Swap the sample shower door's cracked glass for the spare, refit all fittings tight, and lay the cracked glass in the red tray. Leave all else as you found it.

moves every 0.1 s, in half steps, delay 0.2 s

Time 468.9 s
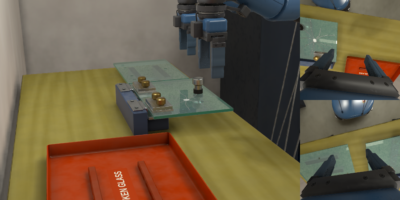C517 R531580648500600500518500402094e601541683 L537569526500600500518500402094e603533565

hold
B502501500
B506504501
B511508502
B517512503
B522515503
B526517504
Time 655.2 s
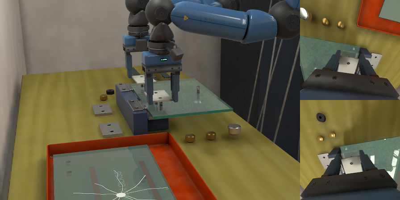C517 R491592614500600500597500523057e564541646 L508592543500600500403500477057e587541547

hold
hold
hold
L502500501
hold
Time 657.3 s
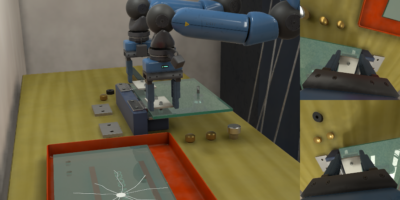C517 R491597614500600500598500522057e564541646 L508597543500600500403500476057e588541547

R502508501500500500506 L502508501500500500506
hold
hold
hold
hold
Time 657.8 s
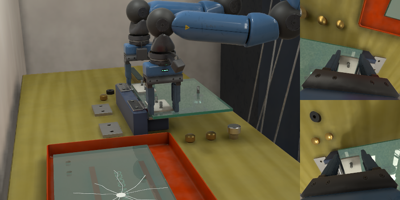C517 R491599614500600500598500521067e564541646 L508599543500600500403500476062e588541547

hold
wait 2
R500486500 L500486500
R500472500 L500474500500500500531
R497466497 L497466500
R494466495500502500531 L492464501500498500500
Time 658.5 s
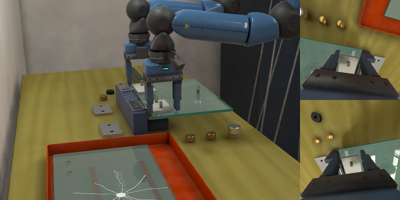C517 R491597614500600500598500521063e565541646 L508597543500600500403500476063e588541547

R488474490500512500500 L485474503500486500500
R481484485500526500500 L476484504500474500500
R474492481500532500500 L468492505500470500500
R466496478500532500500 L459496506500468500500
R465498474500532500500 L458498507500466500500
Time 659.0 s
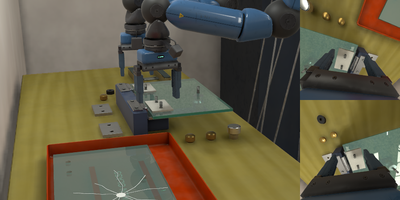C517 R487590611500600500600500505094e559540644 L503590544500600500408500460094e582540547

R466498475498534499500 L458500507500466500500
R468498476498534499500 L459500506500466500500
R466500475500534500500 L459498506500464500500
R466500475500536500500 L458498507500464500500
R466498475500536500500 L458498507500466500500
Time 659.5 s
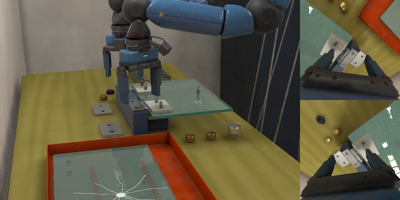C517 R478590604500600500597500476094e551537639 L492590545500600500424500435094e573537547

R466498475500534500500 L459500506500466500500
R468500476500534500500 L459500506502466501500
R469504478500534500500 L464502507502466501500
R472506480500534503500 L467506506499464502500
R475510483500534503500 L471512505499464502500
